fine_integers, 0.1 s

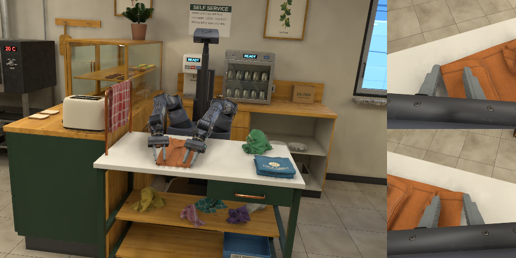R 834 -113 811, 61 27 -74, 41 -91 0, 36. L 828 39 806, 61 -26 -75, -38 -93 0, 37. Base. Camera 2495 270 1452, -96 -12 -27, -14 99 6
83440,-11305,81080,-27378,-5799,-10550,3606,82839,3890,80592,27578,-5400,10490,3715,0,0,0

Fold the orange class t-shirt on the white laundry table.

83607,-11264,80175,-27372,-5793,-10552,3606,83032,3883,79821,27582,-5389,10494,3715,11,-6,1
